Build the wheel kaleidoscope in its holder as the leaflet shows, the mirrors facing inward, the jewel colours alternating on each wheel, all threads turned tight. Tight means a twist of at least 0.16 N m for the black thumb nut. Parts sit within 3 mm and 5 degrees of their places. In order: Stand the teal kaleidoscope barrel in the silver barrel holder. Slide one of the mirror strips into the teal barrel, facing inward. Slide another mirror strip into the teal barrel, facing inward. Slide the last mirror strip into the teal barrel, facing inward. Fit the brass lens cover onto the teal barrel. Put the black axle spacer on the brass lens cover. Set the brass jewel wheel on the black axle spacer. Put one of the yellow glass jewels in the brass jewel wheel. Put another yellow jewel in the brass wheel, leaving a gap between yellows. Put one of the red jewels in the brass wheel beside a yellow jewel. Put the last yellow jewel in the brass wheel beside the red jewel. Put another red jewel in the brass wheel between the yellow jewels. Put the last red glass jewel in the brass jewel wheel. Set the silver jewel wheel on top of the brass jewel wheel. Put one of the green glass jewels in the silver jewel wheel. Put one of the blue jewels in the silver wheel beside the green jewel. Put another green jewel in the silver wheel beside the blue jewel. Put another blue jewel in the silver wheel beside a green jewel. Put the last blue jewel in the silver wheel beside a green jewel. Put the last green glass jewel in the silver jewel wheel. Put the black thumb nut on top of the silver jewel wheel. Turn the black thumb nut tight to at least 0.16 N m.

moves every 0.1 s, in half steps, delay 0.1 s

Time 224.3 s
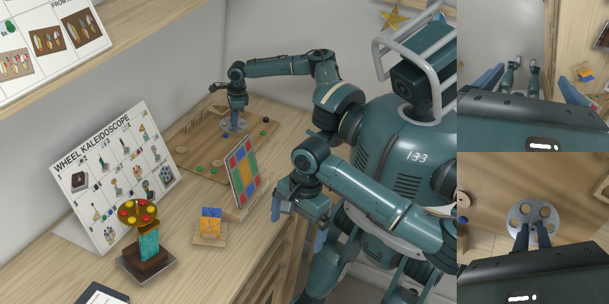C536 R524765651499600499488501599017e591686629 L553704453501600500431501573110e614665412

R451456399
R453456400
R451454399e457490500
R451454399e451494498
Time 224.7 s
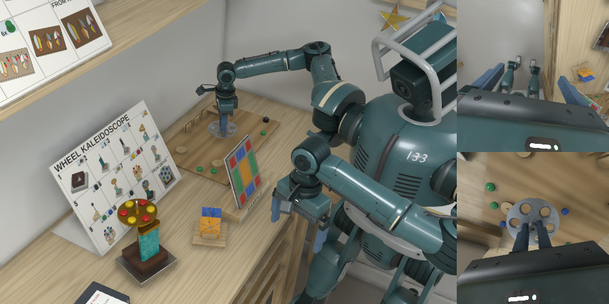C536 R513755629500600499488501599017e585680629 L553704453501600500431501573110e614665412

R451454399e441496496
R453454400e438496493
R453454400e433498489
R453454400e426500484
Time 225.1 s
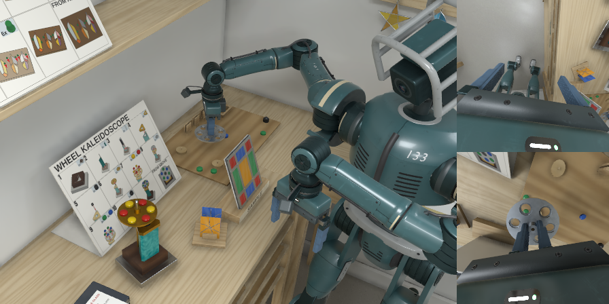C536 R502744607500600499488501599017e573679628 L553704453501600500431501573110e614665412

R450454401e421500478
R453456400e415506470
R451456399
R451460399
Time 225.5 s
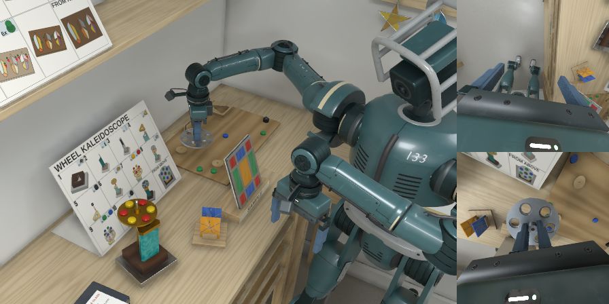C536 R492734585500600499488501599017e555680623 L553704453501600500431501573110e614665412

R449466397
R450474395
R450480395
R450484395
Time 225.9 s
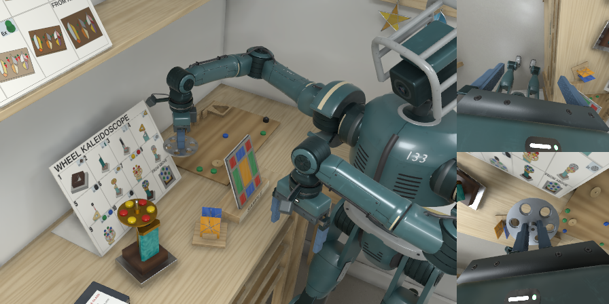C536 R480726562501600499488501599017e535681611 L553704453501600500431501573110e614665412

R449488392
R450488395
R454488402e444500412
R463492419e457494425
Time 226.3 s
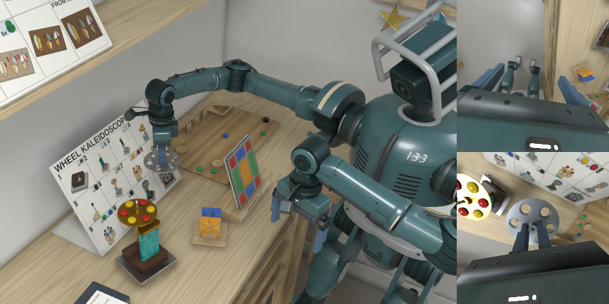C536 R469724539501600499488501599017e519684592 L553704453501600500431501573110e614665412

R470498439
R482508467
R493514488
R500510498
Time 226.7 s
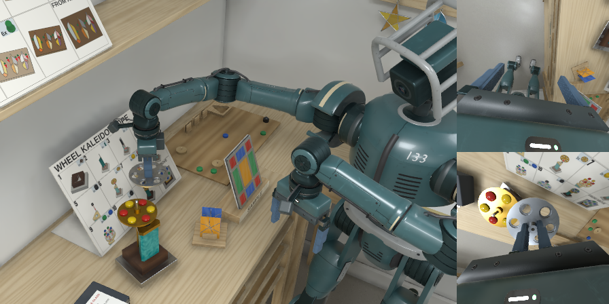C536 R462723525501600499488501599017e512684579 L553704453501600500431501573110e614665412

hold
R500500500
hold
hold
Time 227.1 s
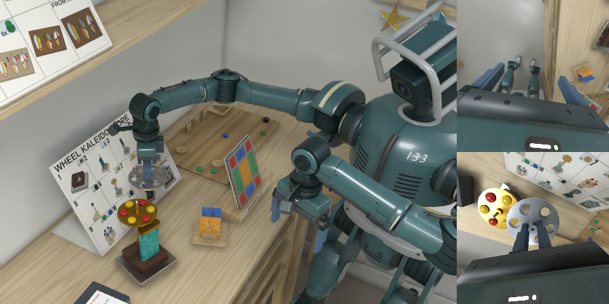C536 R462725525500600499488501599017e512684578 L553704453501600500431500573110e614665412

hold
R497498487
R495498470
R491500452
R485500443
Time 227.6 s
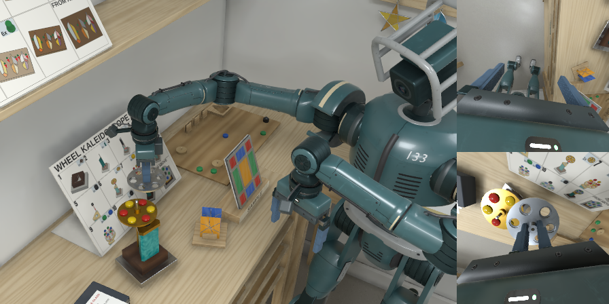C536 R461725522501600499488501599017e511684576 L553704453501600500431501573110e614665412

R484500438
R488500441500500502500
R491500452
R494500468
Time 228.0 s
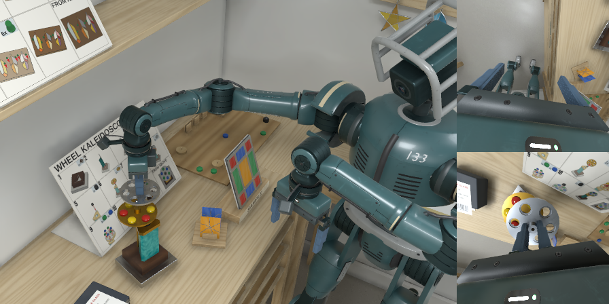C536 R458725509500600499488501599017e508684563 L553704453501600500431501573110e614665412

R496504483
R498508493
R500510500
R500510500
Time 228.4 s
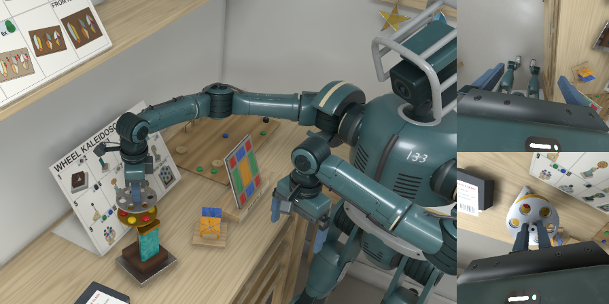C536 R457726504500600499488501599017e507685558 L553704453501600500431501573110e614665412

R500506500
hold
hold
hold
R500502502
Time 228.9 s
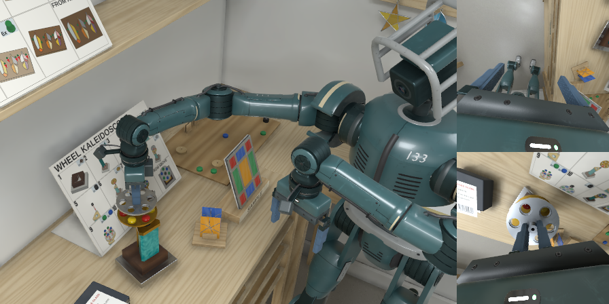C536 R457728504500600499488501599017e507685558 L553704453501600500431501573110e614665412

R500506502
R500508500
R500508500
R502510500
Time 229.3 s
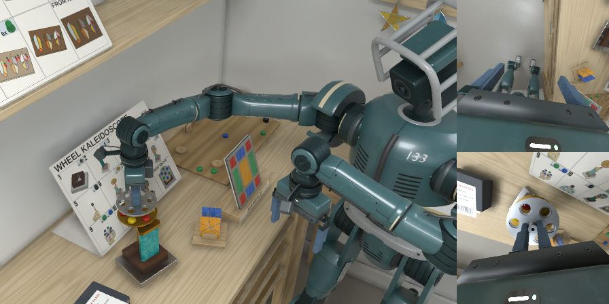C536 R457729504500600499488501599017e507686559 L553704453501600500431501573110e614665412

R502510500
R500508500
R500508500
R500508500
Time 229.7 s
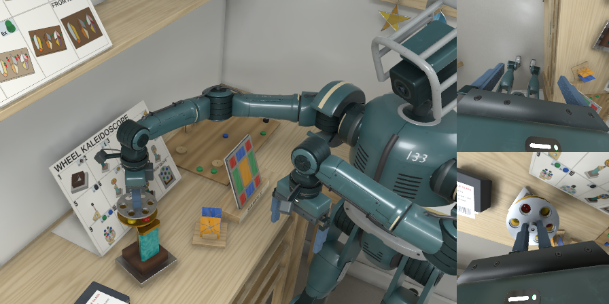C536 R457732504500600499488501599017e507687559 L553704453501600500431501573110e614665412

R500508500
hold
hold
hold
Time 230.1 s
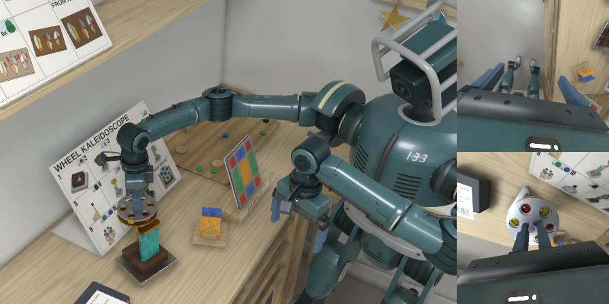C536 R457734504500600499488501599017e507688559 L553704453501600500431501573110e614665412

R500500500500500500510
hold
hold
hold
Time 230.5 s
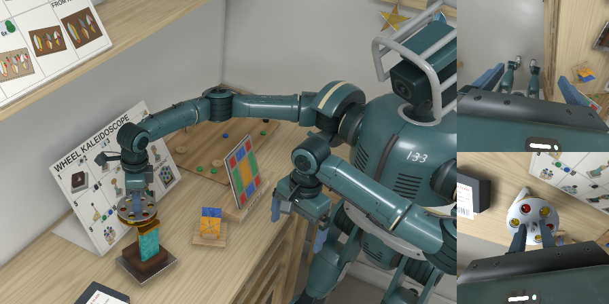C536 R457733504500600499488501599027e507688559 L553704453501600500431500573110e614665412

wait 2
R500484500
R501464502500500500506e500482502
R508442518500502500500e501474519
R516438543500504500500e506478543
